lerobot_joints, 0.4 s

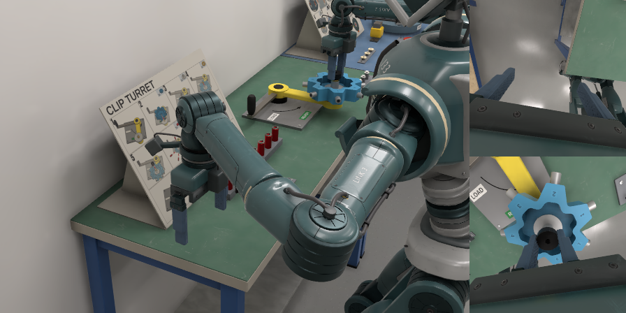R joints 88 78 -87 97 -90 91 32, 422 -450 134, 0 0 -100, -22 -98 0, 33. L joints 113 98 -101 125 -86 101 -152, 301 418 181, 1 0 -100, 0 -100 0, 110. Torso joints 415. Base. Camera -195 1113 798, 46 -74 -50, -85 -53 1
{"right_j1.pos": 87.8, "right_j2.pos": 78.5, "right_j3.pos": -87.1, "right_j4.pos": 97.4, "right_j5.pos": -90.4, "right_j6.pos": 90.9, "right_j7.pos": 31.7, "right_grip.pos": 30, "left_j1.pos": 112.7, "left_j2.pos": 97.7, "left_j3.pos": -100.6, "left_j4.pos": 125.1, "left_j5.pos": -85.7, "left_j6.pos": 101.0, "left_j7.pos": -151.9, "left_grip.pos": 100, "t1.pos": 414.8, "forward.pos": 0.0, "left.pos": 0.0, "turn_left.pos": 0.0}

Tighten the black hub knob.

{"right_j1.pos": 89.5, "right_j2.pos": 78.3, "right_j3.pos": -89.0, "right_j4.pos": 97.1, "right_j5.pos": -90.1, "right_j6.pos": 90.6, "right_j7.pos": 84.9, "right_grip.pos": 25, "left_j1.pos": 112.8, "left_j2.pos": 97.7, "left_j3.pos": -100.6, "left_j4.pos": 125.1, "left_j5.pos": -85.6, "left_j6.pos": 101.0, "left_j7.pos": -151.8, "left_grip.pos": 100, "t1.pos": 414.5, "forward.pos": 0.0, "left.pos": 0.1, "turn_left.pos": 0.0}
